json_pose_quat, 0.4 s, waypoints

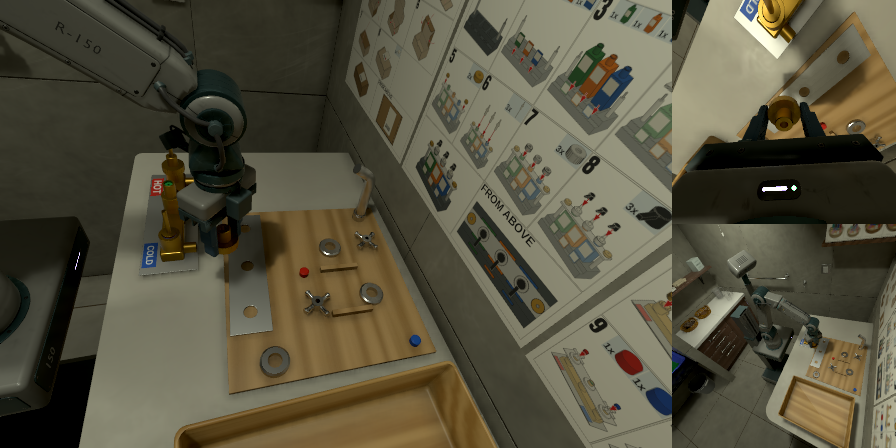R 449 -3 1006, 0 -2 -100, 69 72 -1, 44. Base. Camera 447 -379 1432, 33 63 -70, 94 -28 19
{"arm": {"position": [0.449, -0.003, 1.006], "rotation": [0.004, 0.371, 0.929, -0.007], "gripper": 0.044}, "base": [0.000, 0.000, 0.000]}

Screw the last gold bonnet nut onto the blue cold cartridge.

{"arm": {"position": [0.386, 0.049, 1.027], "rotation": [0.004, 0.036, 0.999, -0.006], "gripper": 0.038}}
